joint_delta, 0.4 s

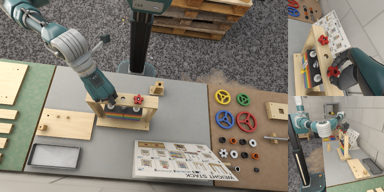R joints 84 56 -75 113 85 -63 9, 519 -98 365, 0 0 -100, 67 74 0, 24, tips 14 27 124, 24 64 124, 5 69 125, -10 43 56, -22 42 51. Torso joints 762. Base. Camera 719 0 933, -35 7 -93, -8 99 10

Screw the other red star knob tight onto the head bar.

R503489501494494498506505t500497500i500503501m500503500r500500500l500500500 B500500500
